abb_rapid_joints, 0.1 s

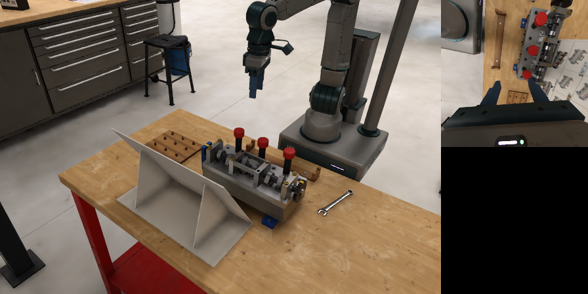R joints -11 -8 -28 110 -3 76 58, 383 -116 327, 1 0 -100, 96 29 1, 60. Torso joints 502. Base. Camera 1190 402 783, -63 -52 -58, -64 77 0
MoveAbsJ [-11.0,-8.0,-27.6,110.3,-3.4,76.1,57.7], vmax, fine, tool0;
g_MoveTo 59.7;
Set_torso [502.3];
Set_base [0.0,0.0,0.0];

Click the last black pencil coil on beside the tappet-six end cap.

Stop;
